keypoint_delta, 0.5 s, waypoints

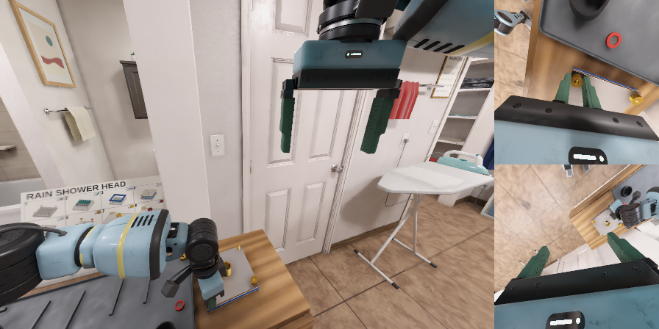R 117 60 236, 0 100 0, -100 0 3, 110. L -100 500 283, 0 100 0, -50 0 86, 22. Base. Camera 546, 0 36 93, 100 0 0

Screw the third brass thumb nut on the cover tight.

R500500500 L500500499533500482467500522
